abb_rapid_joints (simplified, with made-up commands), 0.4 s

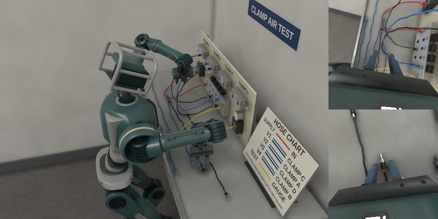R joints 101 10 -126 106 -86 84 3, 362 -128 15, -2 -50 -86, -100 3 0, 32. L joints 140 50 -123 119 -76 110 -35, 365 319 278, 0 51 -86, 100 -1 0, 32. Torso joints 367. Base. Camera -59 -1251 1228, 16 80 -58, 97 -23 -4
T_ROB_R: MoveAbsJ [101.3,10.1,-126.5,106.4,-86.0,84.2,2.9], v10, fine, tool0;
T_ROB_R: g_MoveTo 32.1;
T_ROB_L: MoveAbsJ [140.5,50.5,-122.6,119.2,-76.3,110.0,-34.7], v10, fine, tool0;
T_ROB_L: g_MoveTo 32.4;
Set_torso [366.9];
Set_base [0.0,0.0,0.0];

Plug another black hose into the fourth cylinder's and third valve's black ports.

T_ROB_R: MoveAbsJ [101.5,10.5,-126.3,106.4,-85.7,84.1,2.3], v10, fine, tool0;
T_ROB_R: g_MoveTo 0.2;
T_ROB_L: MoveAbsJ [140.5,50.5,-122.5,119.2,-76.3,110.1,-34.8], v10, fine, tool0;
Set_base [-0.1,-0.1,0.0];
